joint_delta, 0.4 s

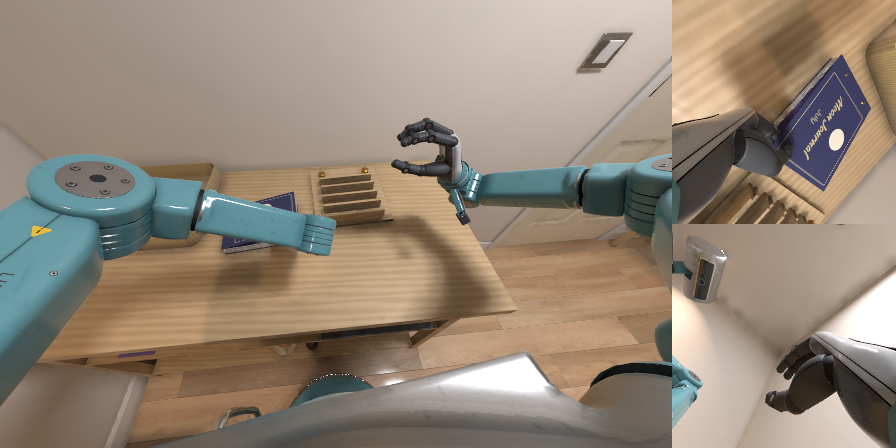R joints 88 56 -119 84 -128 -92 -138, 468 -205 308, 11 99 9, 1 -9 100, 31, tips 15 24 125, 21 70 125, 4 70 126. L joints 93 -1 -121 89 -134 78 103, 549 26 70, 97 7 -24, 25 -22 94, 0, tips 21 -55 116, 21 -67 127, 4 -69 126. Torso joints 299. Base. Head -11 52. Camera 145 -15 548, 61 -12 -79, -20 -98 0

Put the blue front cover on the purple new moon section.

Rt500500500i500500500m500500500 L496497498497497501502500t500485489i500515496m500500499 B500500500
